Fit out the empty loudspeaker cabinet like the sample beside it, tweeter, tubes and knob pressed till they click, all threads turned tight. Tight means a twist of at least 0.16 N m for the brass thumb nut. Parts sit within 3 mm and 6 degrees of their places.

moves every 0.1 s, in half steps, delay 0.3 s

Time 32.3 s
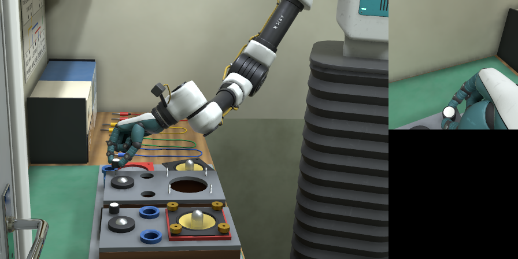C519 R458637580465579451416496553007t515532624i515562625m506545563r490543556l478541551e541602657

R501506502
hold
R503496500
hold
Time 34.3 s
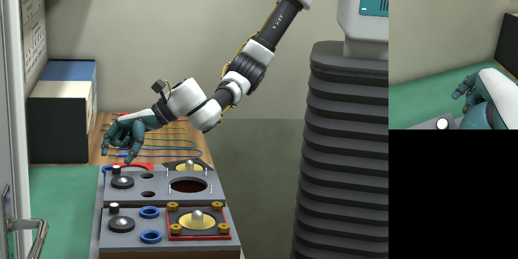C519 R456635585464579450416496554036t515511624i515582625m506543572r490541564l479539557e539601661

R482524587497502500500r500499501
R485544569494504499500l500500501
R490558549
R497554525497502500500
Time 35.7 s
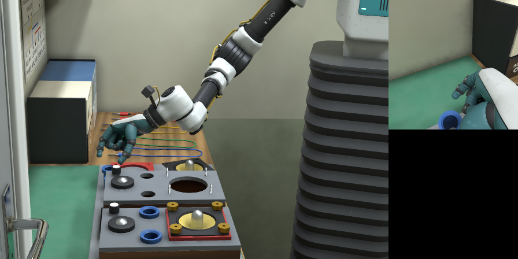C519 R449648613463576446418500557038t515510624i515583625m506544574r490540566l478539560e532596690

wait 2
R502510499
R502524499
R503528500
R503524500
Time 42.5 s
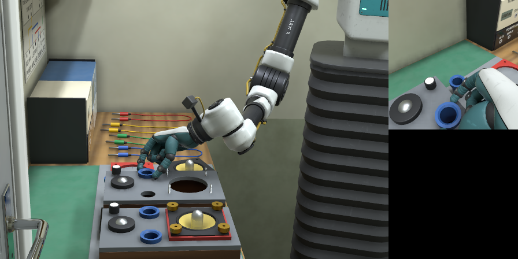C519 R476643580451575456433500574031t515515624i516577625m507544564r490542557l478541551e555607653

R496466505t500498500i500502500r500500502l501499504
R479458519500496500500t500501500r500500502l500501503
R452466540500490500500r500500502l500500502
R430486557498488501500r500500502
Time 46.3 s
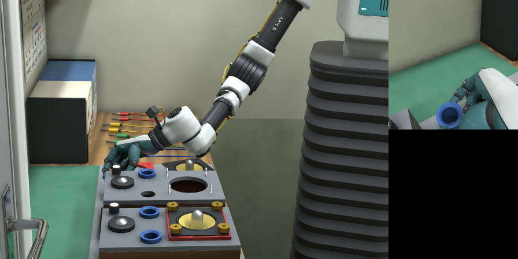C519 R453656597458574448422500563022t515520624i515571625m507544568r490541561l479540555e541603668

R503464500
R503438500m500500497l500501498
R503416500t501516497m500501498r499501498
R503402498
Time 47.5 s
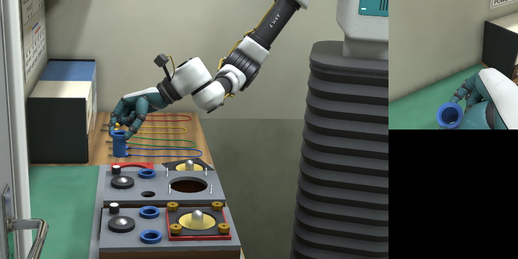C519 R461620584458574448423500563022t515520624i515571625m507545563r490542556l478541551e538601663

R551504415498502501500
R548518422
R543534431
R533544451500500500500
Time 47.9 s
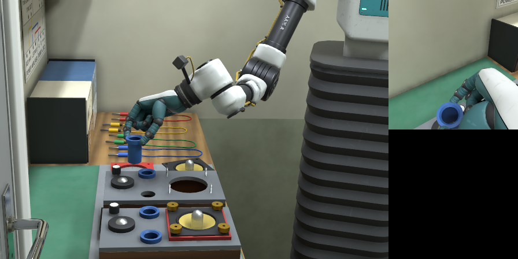C519 R472619566457574449423500564022t515520624i515571625m507545563r490542556l478541551e550601643

R517540477
R508526494
R503510500
hold
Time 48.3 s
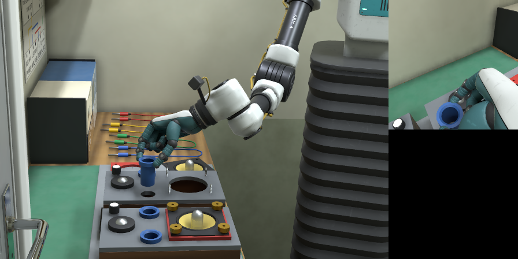C519 R478626555456574449424499565022t515520624i515571625m507545563r490542556l478541551e556599634

hold
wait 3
R502494503
hold
R502496503
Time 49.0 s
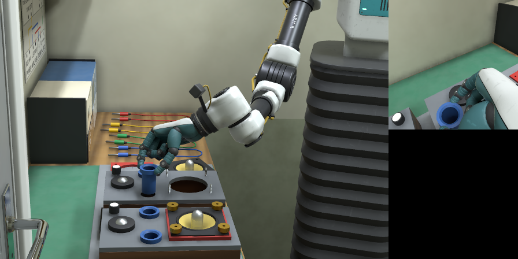C519 R479629555457574449424500565022t515520624i515571625m507545563r490542556l478541551e557599633

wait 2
R501502502
R498508501
R498510501
R501512502497500500500
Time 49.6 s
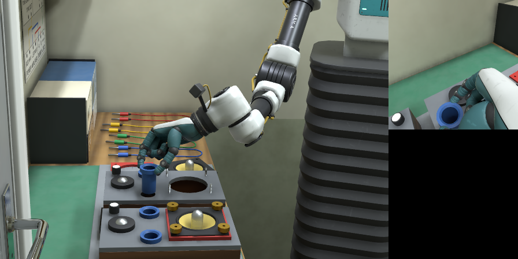C519 R479629555457574449424500565022t515520624i515571625m507545563r490542556l478541551e557599633

R504522502
R502532503
R503536500
R503534500
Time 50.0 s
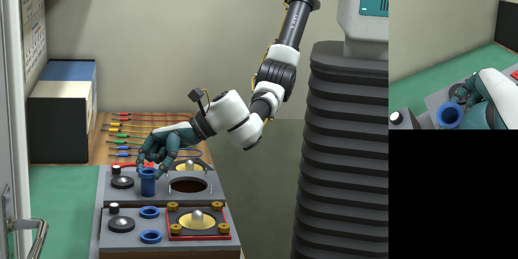C519 R478633555457574448424501565022t515520624i515571625m507545563r490542556l478541551e557599634

R504526502
R504514502500500500500
R503506500
hold
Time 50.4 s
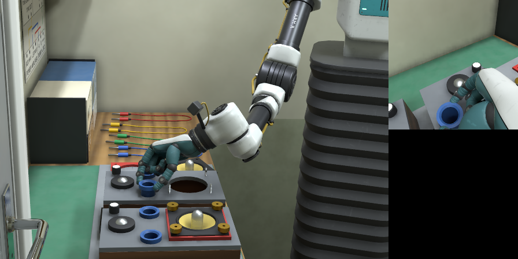C519 R478640555457574448424501565022t515520624i515571625m507545563r490542556l478541551e557598633

hold
R502496503
hold
hold
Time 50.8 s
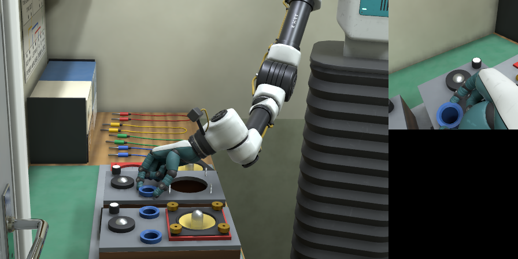C519 R478643555457574448424501565022t515520624i515571625m507545563r490542556l478541551e557598632

Rt501512498i502488498r500501500
Rt500504499i500496499
Rt500499500i500501500r500499500
Rt500497500i500503500r500499500
Rt500495500i500505500
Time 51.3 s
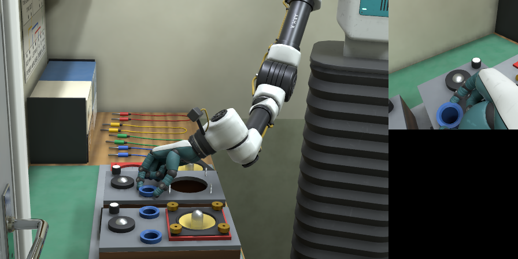C519 R478643555457574448424501565022t515520624i515571625m507545563r490542556l478541551e557598633

Rt500492500i500510500m500499505r500500503l500500503
Rt500492500i500507500m500498507r500499504l500499503
Rt500496500m500498508r500499507l501498506
Rt500501500m500500506
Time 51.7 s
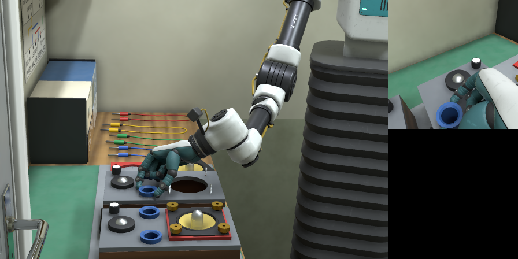C519 R478643555457574448424501565028t515517624i515575626m507545563r490541556l478541551e557598633

Rt500502500r500500504l500500503
R503492500m499501502r500500502l500500502
R503476500r500500502l500500502
R503460500m500500501r500500502
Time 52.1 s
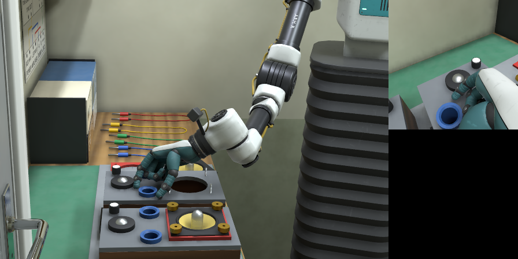C519 R478643555457574448424501565035t515512624i515581626m507543572r490540563l479539557e557598633

R501454502m500500501
R501460502
R501474502
hold
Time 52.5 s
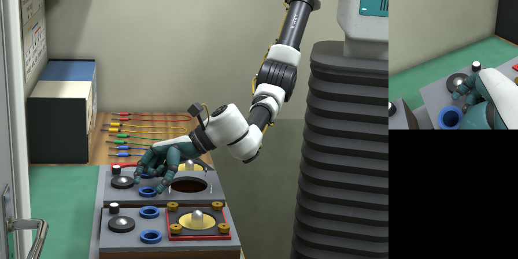C519 R478638555457574448424501565034t515513624i515581626m506543574r490540566l478539559e557599633

hold
hold
Rt500499501i500503500m500500501
Rt500487501i501516498m499504512r500499505l501499501
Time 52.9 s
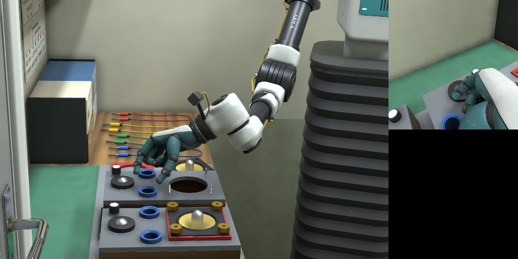C519 R478634555457574448424501565034t515513624i515581626m506543574r490540566l478539559e557599633

Rt500470496i503533491m498525533r498509529l501498514
Rt500459486i505541484m498565538r496544548l497520540
Rt500465483i505530486m499579522r494575538l492562540
Rt498479486i504519489m500559503r498575513l488584511
Rt500491492m500528494r502552491l493565488
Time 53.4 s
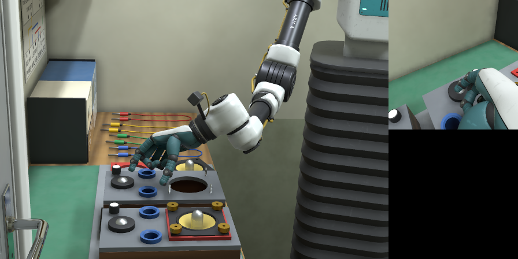C519 R478634555457574448424501565088t515486622i518611618m504566607r488548595l479538576e557599633

Rt501496496m500511495l499530482
Ri500501499r502511494l501509491
R500494513503498500500t500505505i500493505m500497504r501498503l502498502
R494490532509494498500t500504504i500493505m500495504r500497504
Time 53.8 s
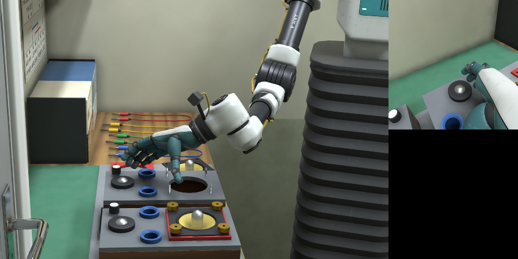C519 R478634555457574448424501565096t515464607i521630608m504627610r487626607l469620589e557599633

R484488558512486496500t500505504m500495504r500496504l501496504
R476486577518480494500t500504503i500496503m500496503r500495504
R469488590521478494500i500497503r500496503l500502498
R465490593522476493500t500503502
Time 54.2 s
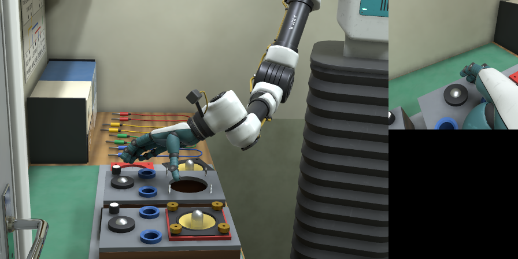C519 R476633561461577450421498561096t515468611i521623612m504624613r488626609l472616593e554601640

R464494594522474493500t500501500i500501500
R461500591522474493500t500503502i500498501m500498501
R463508589524476494500t500499499m500499500
R465516588525476493500t500504502i500496502m500498500
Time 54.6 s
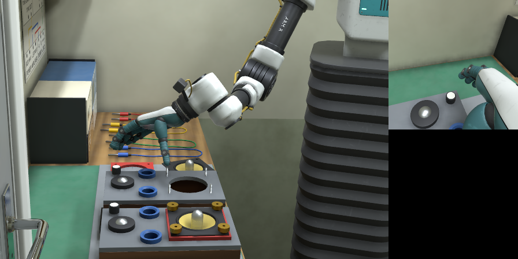C519 R470632578471585456412495547096t515472613i521621615m504622615r488622612l472616593e547604655

R470526589524476492500t500508504i500494503m500497501
R476534587522476493500t500511505i500494502
R485542585522476493500t500508504i500496502
R492546582522476493500t500493496i500506497m500503499
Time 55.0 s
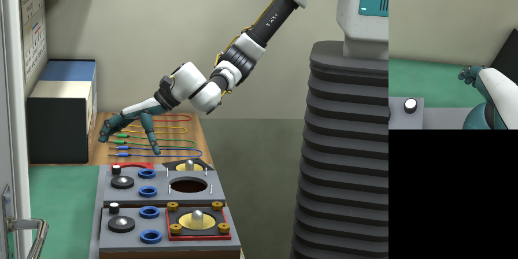C519 R461637600484594469404493527096t515475615i521617616m504619616r488622612l472617593e530597681

R500550581524476494500
R506552579524476494500m500503499
R512552577522476493500
R514550570521478494500t500499500
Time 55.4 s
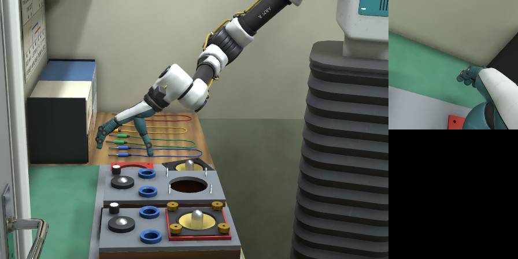C519 R459647618493598483400494508096t515476616i521619616m504620616r488622612l472617593e524587696

R513544556516482495500
R509538534512490496500
R505524514506496498500
hold
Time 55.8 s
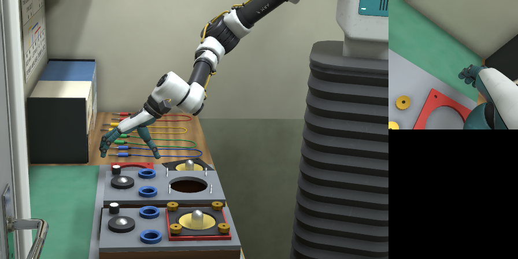C519 R461657633498600496400498492096t515473614i521621615m504621616r488622612l472617592e523583704

hold
hold
R502498499
R502506499
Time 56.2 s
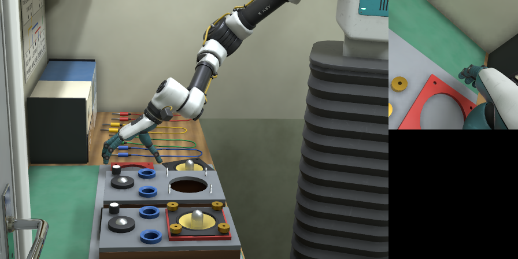C519 R462662636500600500401500489096t515473614i521621615m504621616r488622612l472617592e525584705

R502518496
R502524496
R502524496
R502520499
R502514499
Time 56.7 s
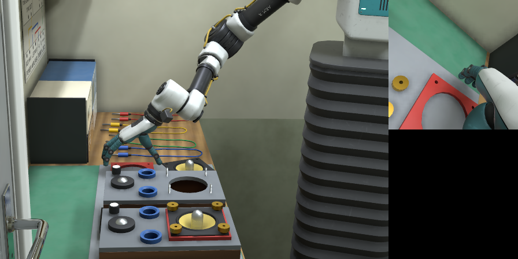C519 R462665636500600500401500489096t515473614i521621615m504621616r488622612l472617592e527588703

R502508499
R502502499
hold
hold
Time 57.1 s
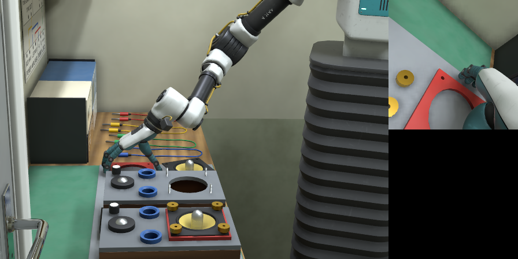C519 R461669636500600500401500489096t515473614i521621615m504621616r488622612l472617592e530591701

Rt500508505i500489508m500489508r500488508l500495505
Rt500512507
Rt500509506i500494504m500496503r500494504
Rt500504501i500499499m500498499r500498501l500496503
Rt500505501i500499499m500499498r500498501
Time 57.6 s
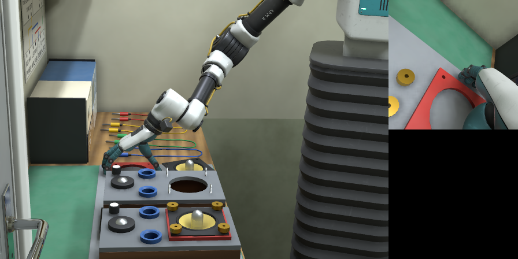C519 R461669636500600500401500489096t515476617i521617618m504619619r488617616l472614595e530591701

Rt500506501i500496501m500496501r500498501l500498502
Rt500511504i500491504m500492504r500497501l500495503
hold
hold
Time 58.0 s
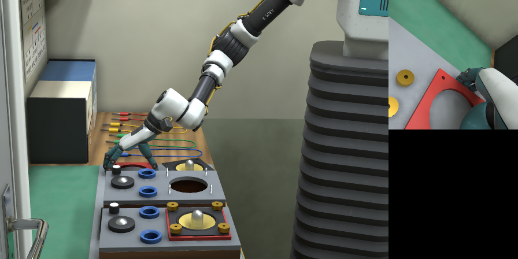C519 R461669636500600500401500489096t515479619i521614619m504617619r488614618l472608600e530591701

hold
Rm500494502
R504494499
R505480496
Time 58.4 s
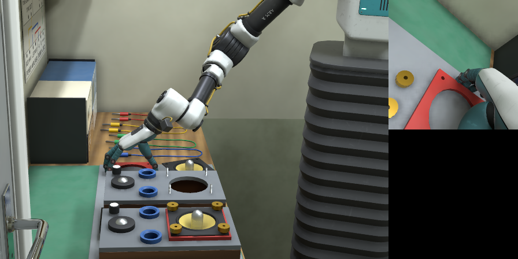C519 R461669635499600500401499489096t515480619i521613620m504615621r488613619l472603603e530591701

R501458484
R497440467t499511504m500498501
R498426448
R504416436
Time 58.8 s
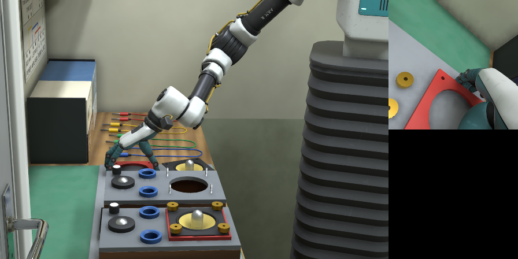C519 R462667635500600500401500489096t515480619i521612621m504613622r488612619l472603603e529590702

R515416428
R527420424
R539428419
R548440418
